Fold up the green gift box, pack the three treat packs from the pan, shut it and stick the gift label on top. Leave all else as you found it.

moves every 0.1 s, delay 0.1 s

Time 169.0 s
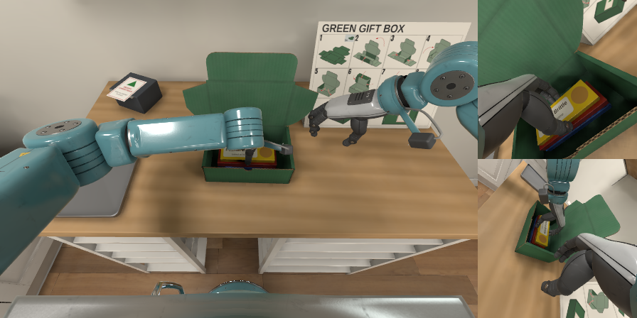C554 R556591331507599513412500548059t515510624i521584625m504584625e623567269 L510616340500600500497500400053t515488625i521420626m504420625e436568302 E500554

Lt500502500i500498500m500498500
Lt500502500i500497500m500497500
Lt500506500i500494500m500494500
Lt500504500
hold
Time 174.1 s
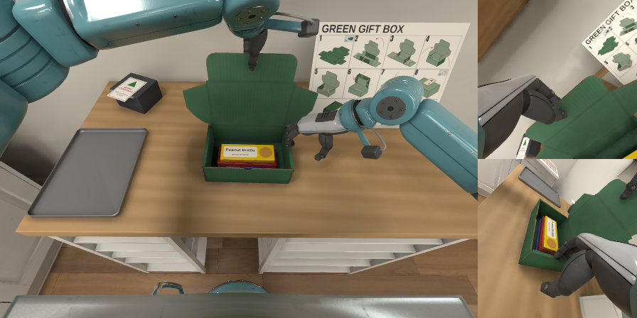C554 R545607334499600502413498550059t515509624i521584625m504583625e615577272 L510562360501598521496521402001t515463625i521447626m504447626e438530308 E500554

L500504489510499500500t502478491i499517493m501506496e494501500
L499505483515499499500t504466482i498524488m501511494e493502500
Rm500508502 L500506481516500499500t505463479i495525486m501512493e494504500
L501508481516501500500t504464480e498505500
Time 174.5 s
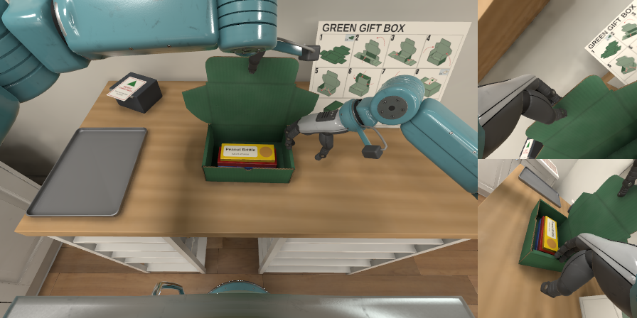C554 R545607333499600502413498550060t515509624i520585625m504583625e615576272 L510562354502592539497539408000t516460624i522449626m506448625e435530308 E500554

Rm500508502 L500508482516500500500i496526486e501504500
Ri501500501m500508502 L500509484516500500500
Rm500509502 L500510488517500500500
Ri501499500 L500510491517500500500
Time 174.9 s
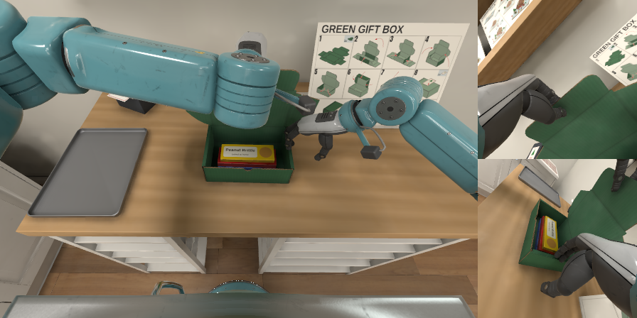C554 R545608334499600502413498550060t515509624i521585626m504583625e615577272 L510564348502582558498558418000t515460624i522448626m509448625e435532309 E500554

L500510493517500499500
L500511494517500499500t506466481m496513493
Rm499509501 L500512494517500500500e513508501
Ri500499500 L500512494517500501500e513511501
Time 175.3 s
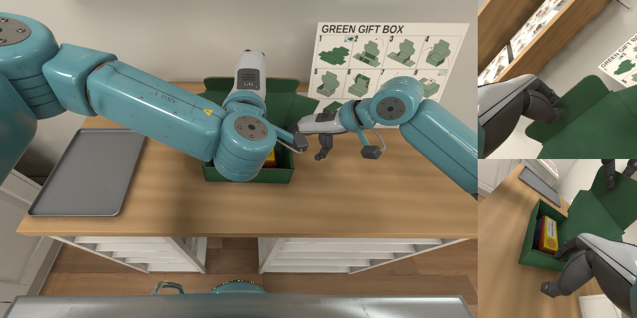C554 R545607334499600502413498550060t515509624i521585626m504583625e615577272 L510566345503562579499579438000t516459624i522448626m508447625e440536309 E500554

R500506500498500499500m499510501 L500512495518500500500e510519501
L502513495517501500500e502541498
L501512495517500500500e495554494
L500512497517500500500e495545493
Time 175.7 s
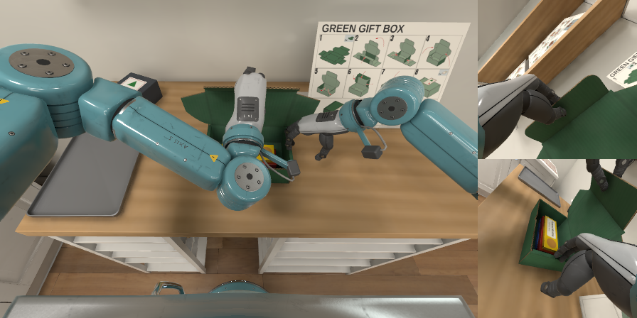C554 R545607334499600502413498550060t515509624i521585625m504584625e615577272 L510568342504540592499592460000t516459624i522448626m508447625e441551308 E500554

L501513504516500500500t507466481m497514492e499531493
Rm500510502 L501514509515500500500e500525493
L500516511514500500500e500525492
L500518512512500500500t509467481i497527485m503511494e500526492
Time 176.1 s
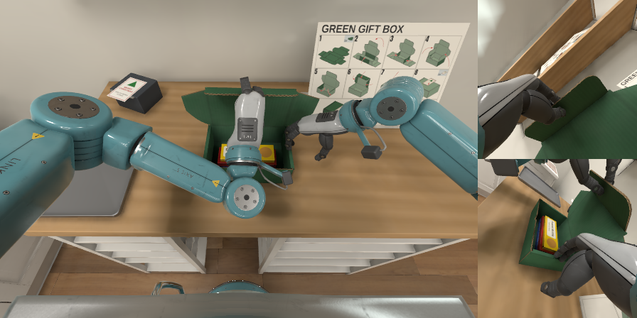C554 R545607334499600502413498550060t515509624i521585625m504584625e615577272 L510571344504518598500598482000t514459623i521448626m501448625e441562305 E500554

Ri499498500 L500520513511500500500e500525491
L500517512507500501500e501520492
Rm499510502 L500511507
hold
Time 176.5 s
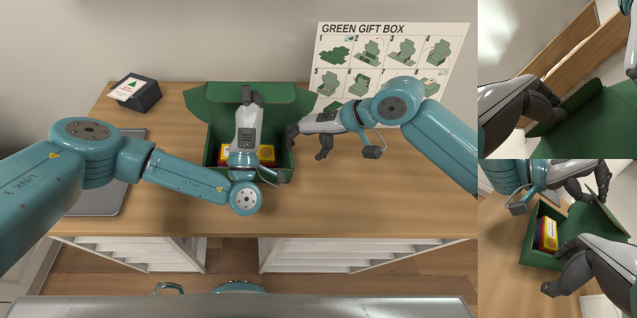C554 R545607334499600502413498550060t515509624i521585625m504584625e615577272 L510575347504506600500600494000t515460624i521448626m504448625e441569302 E500554

Ri500498500
Rm500511502
Rm500511501
hold
Rt500504501i500499500m500502501 L500504502t506473487i498521490m501508496
Rt500506501i500500499m500496501 L500503499493500501500t502490497i499507498m500503499e495505498
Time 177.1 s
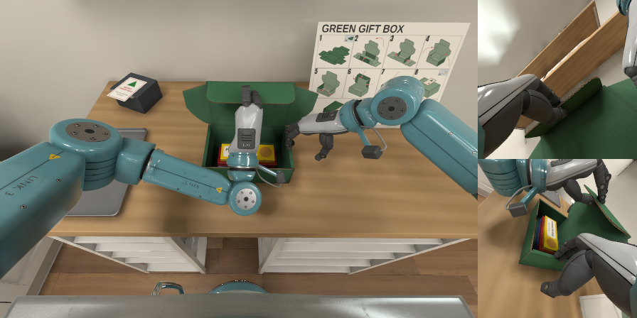C554 R545607334499600502413498550059t515510624i521585625m504584625e615577272 L510575347504506600500600494000t515460624i521448626m504448625e441569302 E500554

Rt500505500i500501500m500495500 L500500496487499501500t500501500i500499500m500499500e490508496
Rt500504500i500501500m500495500 L500492495483499501500t500501500i500499500m500499500e488507496
Rt500503499m500495500 L499485494481500501500t500501499i500499499m500499499e488505496
Rt499504500 L499483489483500501500t500502499i500499499m500499499e492506496
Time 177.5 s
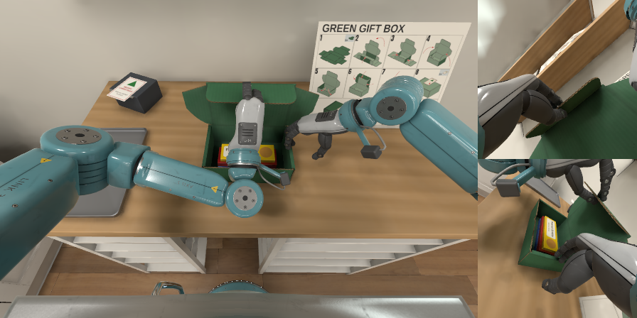C554 R545607333499600502413498550051t516516624i521585625m504580625e615577272 L510572344503528596499596472002t515462624i521445626m504445625e436572301 E500554

R501503499 L499484483485500500500t500505500i500494499m500495500e497510494
R501492499t500502500i500496500m500501500 L499483475489500500500t500511501i500486499m500489500e503516492
R501481499t500504499i500494500m500501500 L497483470492501502500t500515501i500482499m500485500e504519489
R502478500502497500500t501506499i500493500m500498500 L486491482489504507500t500514500i500486500m500488500e488517488
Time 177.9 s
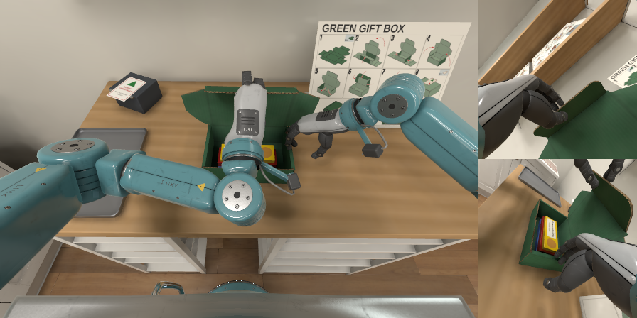C554 R545604333500600501413499550045t515520624i521583625m504577625e615575273 L509566333504545589498589455024t515472624i521432625m504434625e436578297 E500554

R503481501505494500500t500506499i500494500m500497500 L474500497483507512500t500508500m500491500e470510488
R506487501507490501500t500497500i500498500m500499500 L469505505480509515500i500498500e461498493
R508492501509487502500t500495501i500496500m500499500 L469504506480510516500
R510495500511486502500t500508499i500493499m500497499 L470504506480510516500
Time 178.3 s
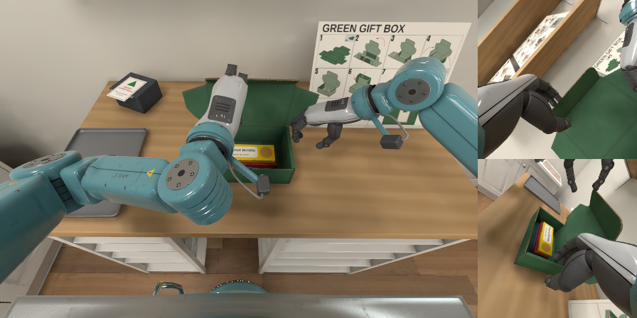C554 R547598334497599511407493537040t515521624i521577625m504575625e618573272 L497568333502568574474571435040t515480624i521425625m504425625e422577294 E500554

R510494501511486502500t500498500i500499500m500499500 L469505506479510516500
R509494501511485502500i500500501 L469506506480510516500
R510495501511485502500t500494501i500501501m500501501 L471506506481511516500
R510495501511486502500 L474507506483511515500
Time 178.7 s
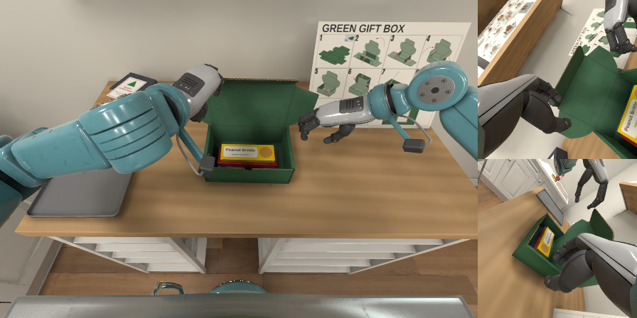C554 R551596334491597524402487518039t515521624i521575626m504574625e621572268 L486570335494584555452546425040t515480624i521425625m504425625e411570293 E500554

R510495502510486503500 L475507507485512513500
R509495504510486502500 L477507507489514512500e474481490
R508496504511486502500 L479507507492516510500
R508496506511485502500 L482507508496517509500
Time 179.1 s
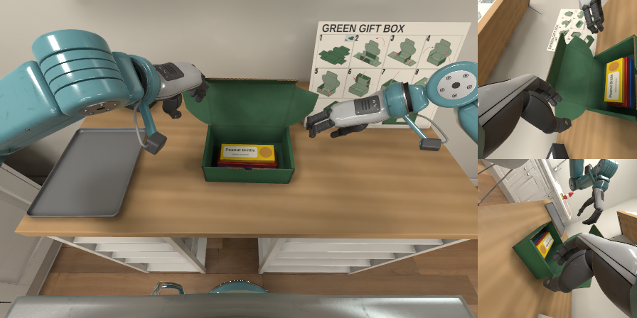C554 R555593336480590538402482492040t515519624i521575626m504574625e623572265 L474574338486591539429518432040t515480624i521425625m504425625e397560289 E500554

R508497507511485502500 L484507508499519508500
R507497509511486502500 L486508509501521506500
R507497510511486502500 L488508510504522504500
R506497511511486502500 L490508510507524502500
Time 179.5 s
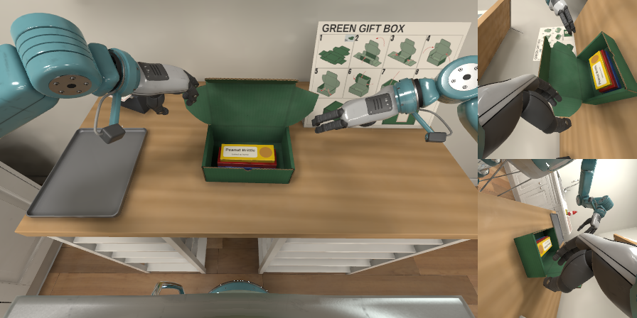C554 R558591340468583547407482468040t515519624i521575626m504574625e621573266 L468577342490589545411511457040t515480624i521425625m504425625e389558282 E500554

R506497512511486502500 L491508510509525500500
R505498514511486502500 L492509510510526500500
R505498515511486501500 L492509511510526500500
R505498516511486501500 L492509512510526499500
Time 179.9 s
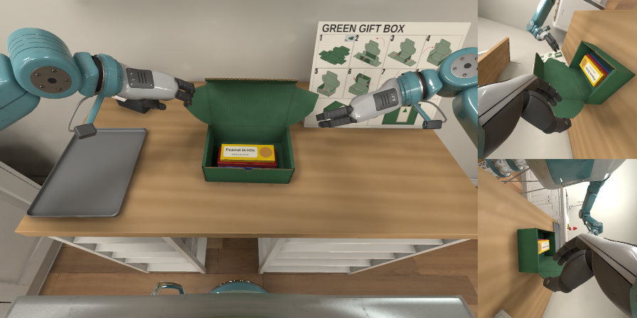C554 R559589346455573551416486447040t515519624i521575626m504574625e617574272 L465580346509582557401514494040t515480624i521425625m504425625e383558276 E500554

R504498516511486502500 L491508512511526499500
R504499516511486502500 L491508512511526499500
R504498515511486502500 L493508513511527499500
R505498516511486502500 L494508513511527499500
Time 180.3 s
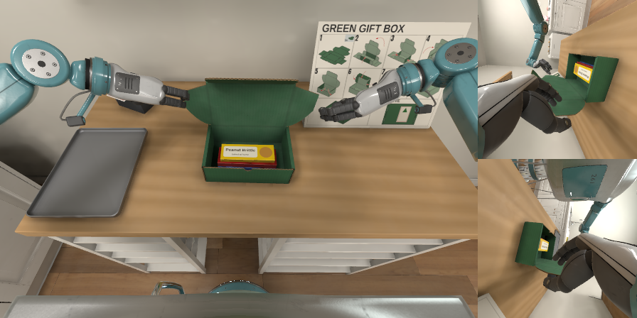C554 R561588353442563552430494429040t515519624i521575626m504574625e611573280 L462583352533572561407514534040t515480624i521425625m504425625e385562276 E500554

R504499515510487501500 L493508513511527500500
R502499509506492501500 L492508513511526500500
R501499503503497500500 L493508513511526499500
L493508513511526499500
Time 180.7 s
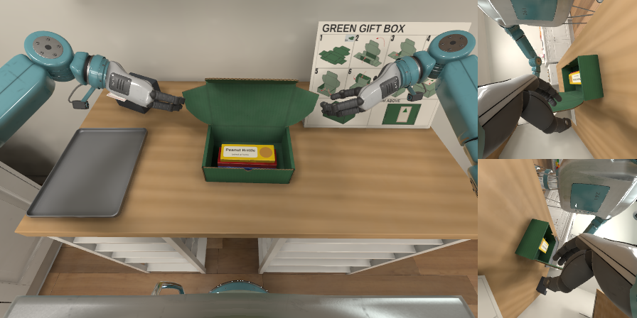C554 R562587357434557549440500420040t515519624i521575626m504574625e606570286 L460586357557562553428508569040t515480624i521425625m504425625e395566285 E500554

L494507513510524500500
L496504509507515501500
L499502503
hold
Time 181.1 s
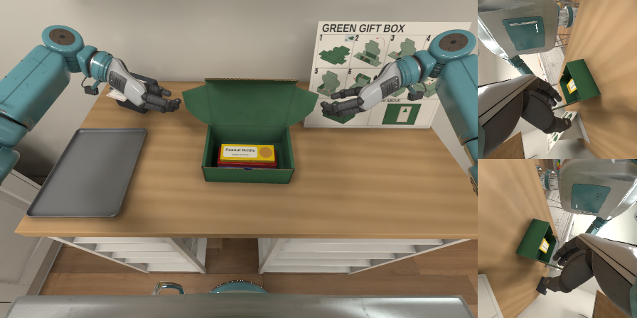C554 R562587357435557550440501420040t515519624i521575626m504574625e606570286 L459587360569557545446500584040t515480624i521425625m504425625e403564292 E500554

hold
hold
R490500498499501500500 L509500498
R480500496 L518500496e500502499
